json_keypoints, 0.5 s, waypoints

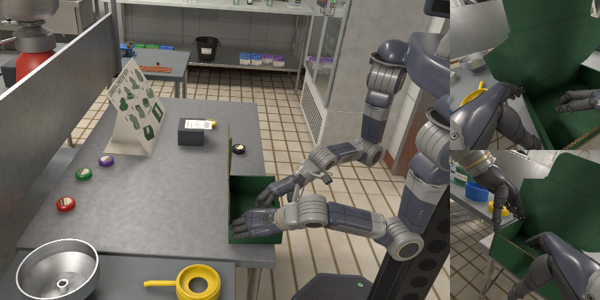R 411 63 47, 16 32 -93, 95 20 23, 96, tips 15 -13 123, 21 104 125, 4 105 125, -12 107 122, -28 103 103. L 480 160 81, 2 -45 -89, -100 6 -5, 96, tips 14 9 123, 23 -106 124, 4 -106 125, -12 -107 121, -28 -104 102. Base. Camera 589 966 840, 0 -85 -53, -100 -3 6
{"right": {"points": [392.2, 25.3, 158.9, 355.9, 52.1, 33.5, 466.6, 74.8, 60.0], "thumb": [15.2, -12.6, 122.9], "index": [20.9, 104.1, 124.8], "middle": [3.9, 105.4, 125.2], "ring": [-12.5, 107.0, 121.6], "little": [-27.7, 103.0, 103.0]}, "left": {"points": [477.6, 213.6, 188.2, 422.1, 162.8, 78.1, 537.8, 156.3, 84.0], "thumb": [14.2, 9.5, 123.1], "index": [23.1, -105.9, 124.2], "middle": [4.3, -106.5, 125.2], "ring": [-12.4, -107.0, 121.5], "little": [-28.1, -104.4, 102.2]}, "base": [0.0, 0.0, 0.000]}

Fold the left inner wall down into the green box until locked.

{"right": {"points": [381.8, -56.7, 171.7, 370.9, -20.1, 44.0, 477.5, -14.0, 89.4], "thumb": [14.9, -11.7, 123.1], "index": [21.0, 105.8, 124.0], "middle": [4.1, 106.0, 125.0], "ring": [-12.4, 106.2, 121.3], "little": [-27.9, 104.5, 102.6]}, "left": {"points": [507.8, 242.9, 146.3, 439.5, 171.0, 57.2, 552.5, 146.4, 66.0], "thumb": [14.6, 12.0, 123.2], "index": [19.4, -104.9, 124.8], "middle": [3.6, -105.7, 124.9], "little": [-28.2, -104.4, 102.2]}, "base": [0.2, -0.1, -0.001]}
